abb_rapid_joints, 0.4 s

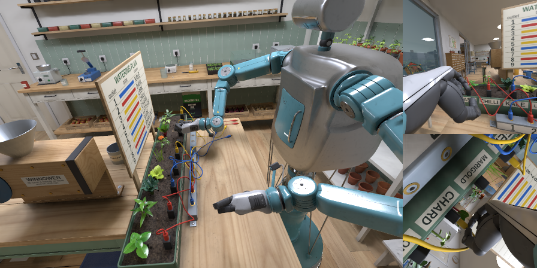R joints 81 23 -123 89 -15 -86 39, 612 -212 147, 66 -75 -4, 75 66 0, 0, tips 18 38 106, 19 53 108, 7 44 65. L joints -28 70 -1 130 -28 -35 133, 443 334 171, 63 -43 -65, -76 -50 -41, 12, tips 17 -28 106, 17 -66 108, 6 -44 74. Torso joints 381. Base. Camera 481 696 652, 1 -84 -54, -100 3 -7
T_ROB_R: MoveAbsJ [80.9,22.9,-123.3,88.9,-15.3,-86.1,39.2], vmax, fine, tool0;
T_ROB_R: g_MoveTo 0.0;
T_ROB_R: Set_thumb [17.9,37.7,106.5];
T_ROB_R: Set_index [19.5,52.8,108.5];
T_ROB_R: Set_middle [6.7,44.2,65.2];
T_ROB_L: MoveAbsJ [-28.1,69.6,-0.8,129.7,-28.0,-34.7,133.1], vmax, fine, tool0;
T_ROB_L: g_MoveTo 12.0;
T_ROB_L: Set_thumb [17.2,-27.9,106.3];
T_ROB_L: Set_index [17.4,-65.7,107.7];
T_ROB_L: Set_middle [6.0,-43.9,73.9];
Set_torso [380.6];
Set_base [0.0,0.0,0.0];

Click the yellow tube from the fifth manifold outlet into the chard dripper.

T_ROB_R: MoveAbsJ [80.9,23.0,-123.2,89.2,-15.3,-86.2,39.2], vmax, fine, tool0;
T_ROB_R: g_MoveTo 5.9;
T_ROB_R: Set_thumb [17.8,31.2,106.2];
T_ROB_R: Set_index [18.3,62.0,107.9];
T_ROB_R: Set_middle [6.6,43.9,74.3];
T_ROB_L: MoveAbsJ [-28.2,69.6,-0.7,129.7,-28.1,-34.7,133.1], vmax, fine, tool0;
T_ROB_L: g_MoveTo 12.4;
T_ROB_L: Set_thumb [16.8,-27.3,106.4];
T_ROB_L: Set_index [17.1,-65.7,107.6];
T_ROB_L: Set_middle [5.7,-44.0,73.2];
Set_base [0.0,0.3,0.0];
